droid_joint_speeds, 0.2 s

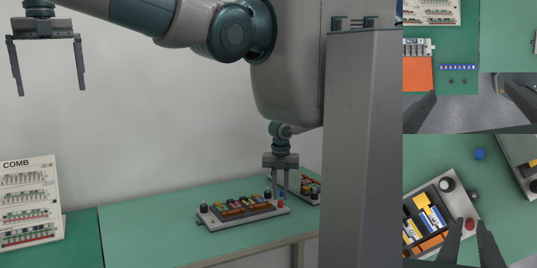R joints 44 43 -90 120 -136 81 -54, 377 -189 62, 0 0 -100, -70 -71 0, 26. L joints 9 108 1 117 110 -91 26, 401 529 534, 0 0 -100, 0 -100 0, 128. Torso joints 927. Base. Camera -500 593 608, 86 -45 -25, -48 -88 -5

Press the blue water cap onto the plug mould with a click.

[0.07, 0.23, 0.24, -0.23, 0.28, -0.16, 0.08, 0.69, -0.01, 0.01, 0.01, 0.00, 0.00, 0.00, 0.00, 0.00, 0.000, 0.000, 0.000, 0.00]
